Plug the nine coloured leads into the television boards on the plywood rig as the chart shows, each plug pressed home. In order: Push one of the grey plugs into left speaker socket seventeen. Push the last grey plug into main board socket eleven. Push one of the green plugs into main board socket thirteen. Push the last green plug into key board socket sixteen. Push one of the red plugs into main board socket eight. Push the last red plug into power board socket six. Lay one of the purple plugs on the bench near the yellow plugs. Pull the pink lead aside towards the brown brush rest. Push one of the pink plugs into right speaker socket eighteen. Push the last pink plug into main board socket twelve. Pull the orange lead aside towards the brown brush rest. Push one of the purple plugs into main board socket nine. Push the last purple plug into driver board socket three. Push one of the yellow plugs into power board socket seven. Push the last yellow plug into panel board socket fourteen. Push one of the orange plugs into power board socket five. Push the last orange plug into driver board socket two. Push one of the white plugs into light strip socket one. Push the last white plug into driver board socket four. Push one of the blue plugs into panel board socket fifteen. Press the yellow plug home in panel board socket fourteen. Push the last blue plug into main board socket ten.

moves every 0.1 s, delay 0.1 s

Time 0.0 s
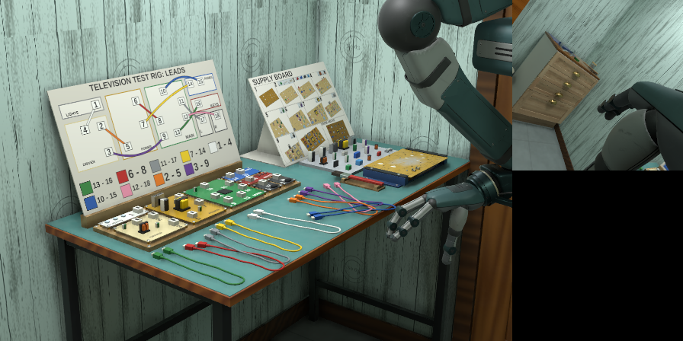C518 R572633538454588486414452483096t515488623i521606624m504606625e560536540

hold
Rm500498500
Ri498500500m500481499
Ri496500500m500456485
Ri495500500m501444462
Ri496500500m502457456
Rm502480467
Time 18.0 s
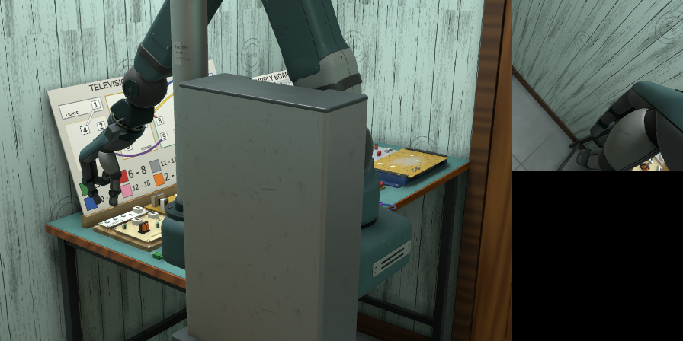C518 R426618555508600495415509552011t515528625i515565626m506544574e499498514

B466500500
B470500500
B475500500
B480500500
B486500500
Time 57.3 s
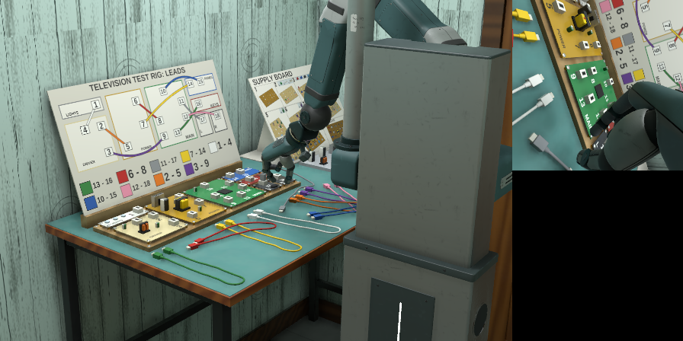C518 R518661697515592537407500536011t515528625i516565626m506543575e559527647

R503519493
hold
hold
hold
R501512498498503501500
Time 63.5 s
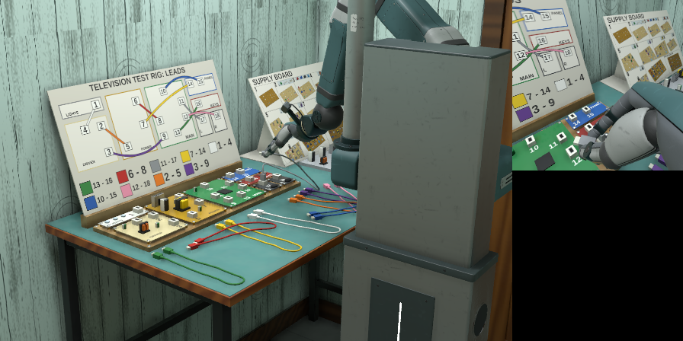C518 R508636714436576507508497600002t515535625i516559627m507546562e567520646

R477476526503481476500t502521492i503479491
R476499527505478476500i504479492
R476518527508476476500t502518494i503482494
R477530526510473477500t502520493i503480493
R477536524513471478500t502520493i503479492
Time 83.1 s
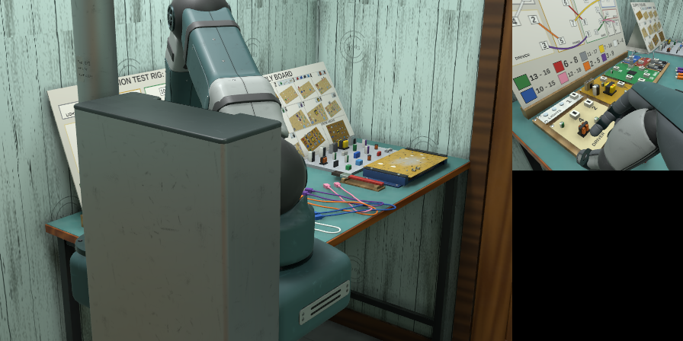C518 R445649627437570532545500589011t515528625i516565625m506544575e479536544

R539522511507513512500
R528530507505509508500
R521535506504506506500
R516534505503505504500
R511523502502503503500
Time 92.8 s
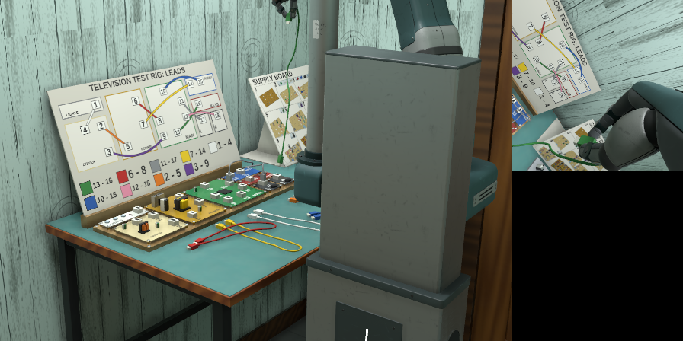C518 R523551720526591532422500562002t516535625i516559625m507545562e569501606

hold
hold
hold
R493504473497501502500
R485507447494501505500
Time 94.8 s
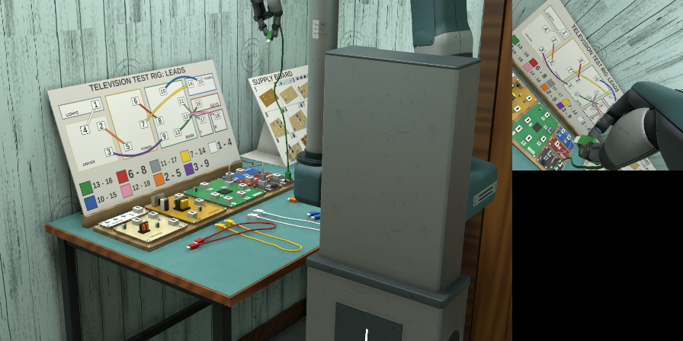C518 R510558678514598517423500564002t516535625i516559625m507545562e577494581

R500500500
hold
hold
hold
hold
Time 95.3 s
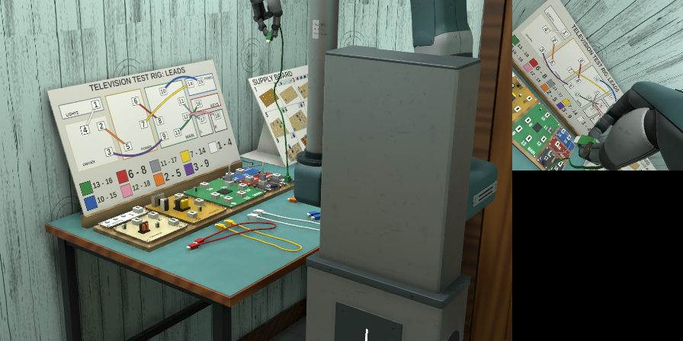C518 R510558678514598517423500564002t516535625i516559625m507545562e577494581

hold
hold
hold
hold
hold
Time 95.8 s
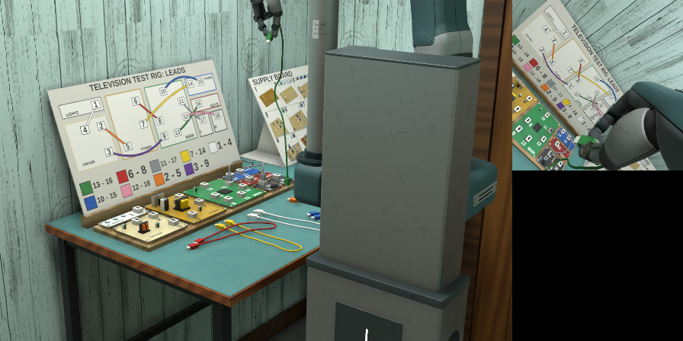C518 R510558678514598517423500564002t516535625i516559625m507545562e577494581

hold
hold
R506517508501500499500
R513534516502500498500
R518543523504500497500
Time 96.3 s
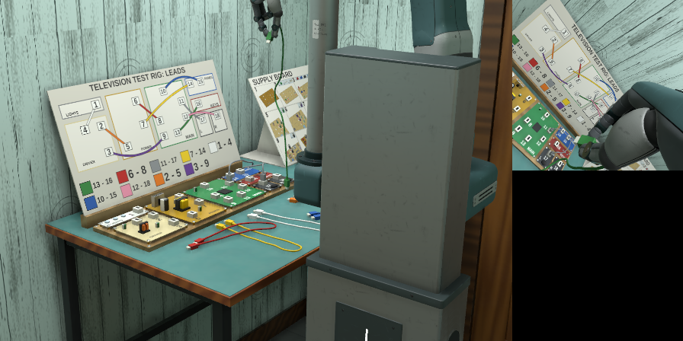C518 R511562680515597518423500564002t516535625i516559625m507545562e576494583

R519542527504500497500t501511497i501490497
R519543531505500497500t501512496i502489496
R515544536505500497500t501514496i502487496
R509545540504500497500t502515495i503485495
R503546540503500498500t502517494i503483494
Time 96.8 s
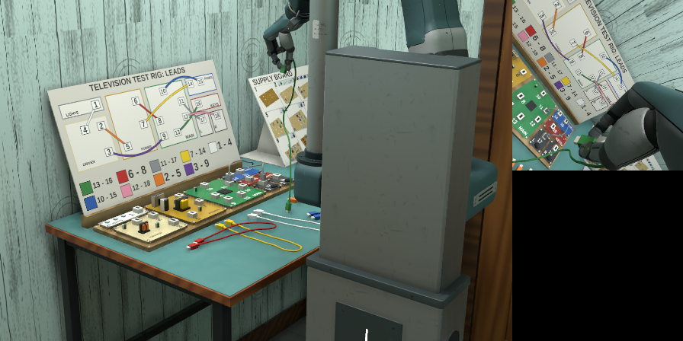C518 R520587698521595525423500564001t517536625i516560625m507545562e570498598

R495548536
R489549530502501501500
R482551521501502503500
R477553513500503505500
R473554506498503506500
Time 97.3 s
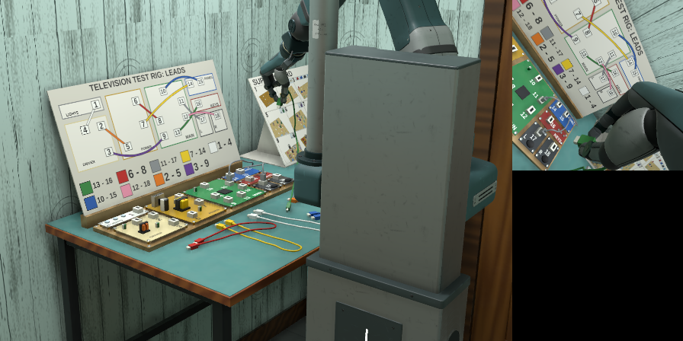C518 R514613712519595525425498566001t517536625i516559625m507545562e560510618

R472554502498503506500
R472553500498503507500
R473551499498503507500
R476548498499503506500
R479545497499502505500
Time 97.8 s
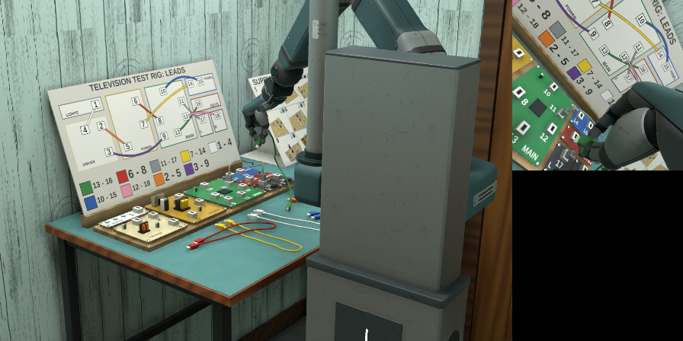C518 R502637712512597520429494570001t517536625i516559625m507545562e549526631

R484540497
R488536496500499502500
R490533496t501514495i502485495
R492530496t500509497i501490497
R495519498500499500500t500507498i501491498
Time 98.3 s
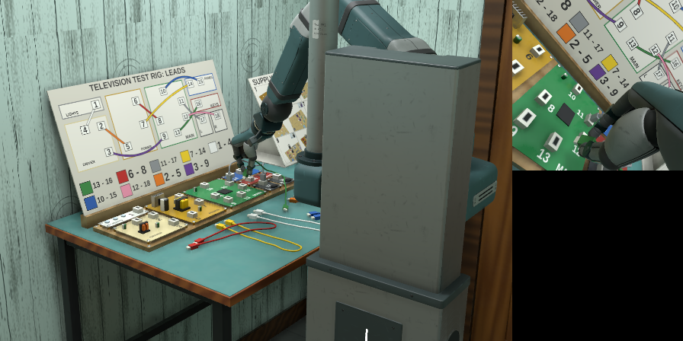C518 R495657711508598519430492571001t517536625i516560626m507545562e543539637

R498507499i501491497
hold
hold
hold
hold
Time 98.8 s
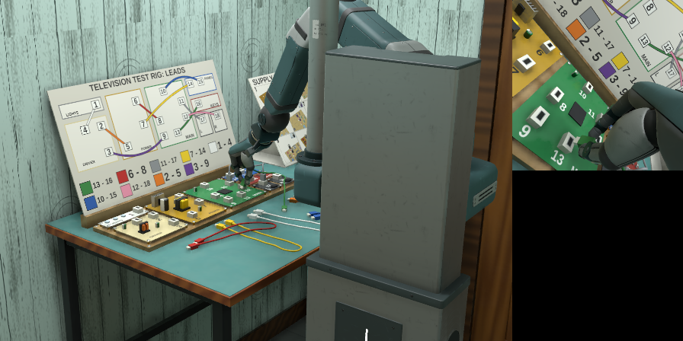C518 R494660711508598519429492570002t517535625i516559625m507545562e542541637

R500502500497500498500i501493498m500500501
R500504500494500496500
R499505502495500497500t500507498m500499502
R499504503i501493498
R499504502
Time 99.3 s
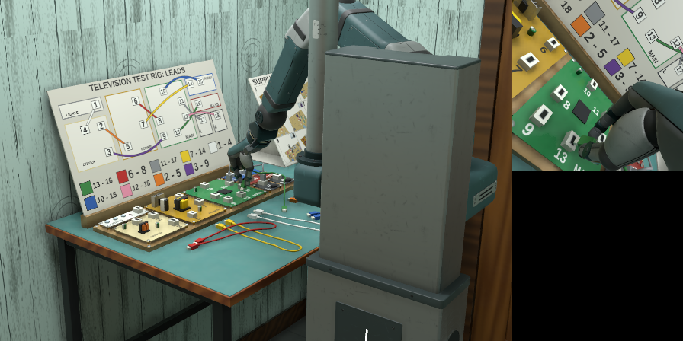C518 R494662711512598514429499570002t517535625i516560626m507545564e541543638

R499503501m500500501
R500502500t500506498m500500501
R500501498
R498500496i501494498m500500501
R496500494500499500500
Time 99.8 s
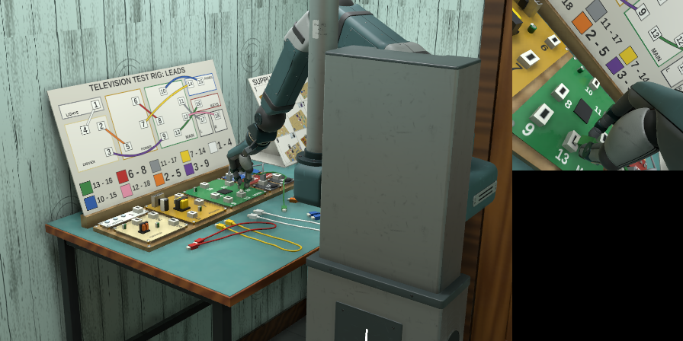C518 R493663711511598514429498570002t516535625i516560626m507544565e541543638

R495500494
R495500494500499500500t501507498i501493498
R495500495500499500500t501506498
R496501495
R497501498500499500500t500506498i501494498m500500501
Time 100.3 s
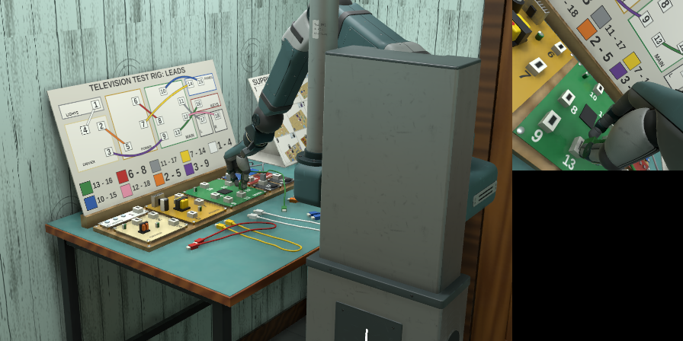C518 R491663708511598514428498569002t516535624i516560625m507544565e540543637

hold
R501500501
R503500500
hold
R501500500499500500500
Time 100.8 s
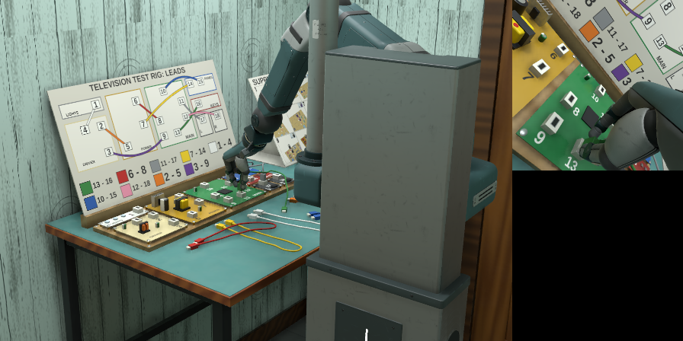C518 R491663708511598514427498569002t516535624i516560625m507544566e540543637

R500500501
hold
R500500500500500500500
hold
hold
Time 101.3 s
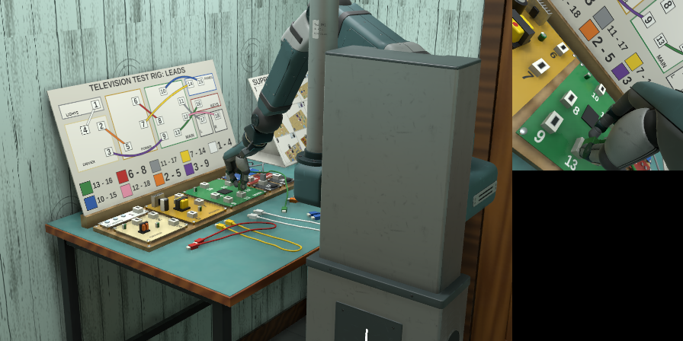C518 R491663708511598513428499569002t516535624i516560625m507544566e540543637

R500497500
R500494500
R502494500
R503498500
R502501501499500500500
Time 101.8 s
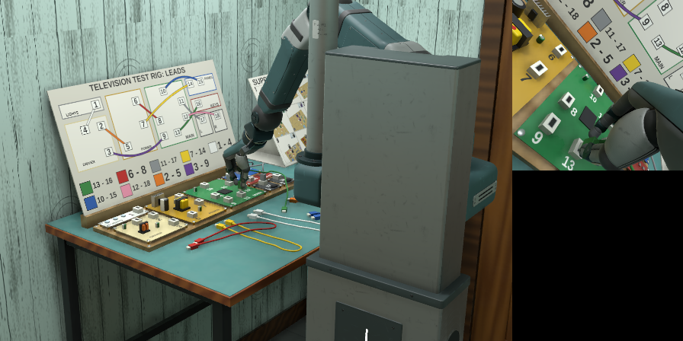C518 R492662708511598513428499569002t516535624i516560625m507544566e540542637

R500502501
R500503501
R500503502500500500500
R499503503
R499503502
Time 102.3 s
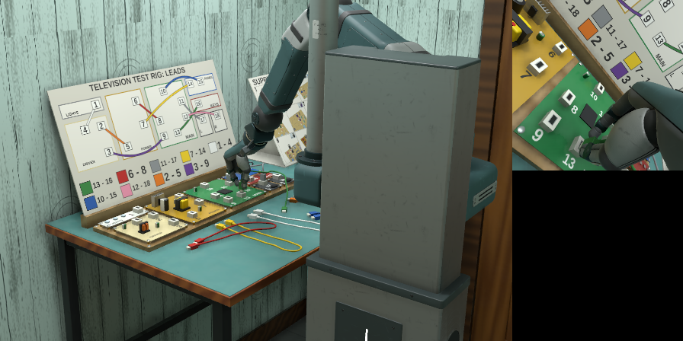C518 R492663709512598513428500569002t516535624i516560625m507544566e540543637

R500502499
R501502498
Rt500507498i501492498
R500502499i501493498
R499502500t500508498i501492498m500500499
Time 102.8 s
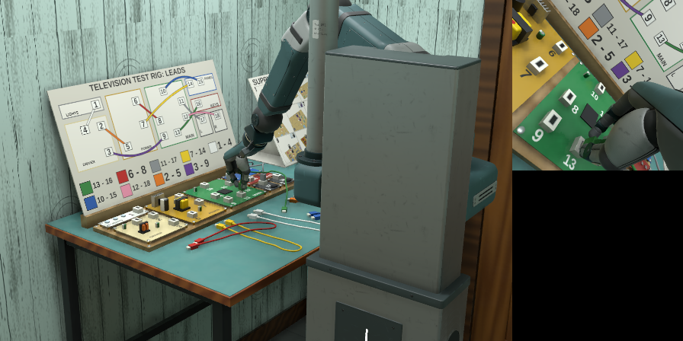C518 R491664709512598513428500569002t515535624i516560625m507544566e540544637

Rt500509498i501491498m500500498
Rt501510497i502489497
R502502499t501511497m500501498
Rt501513496i502487496
R501502500
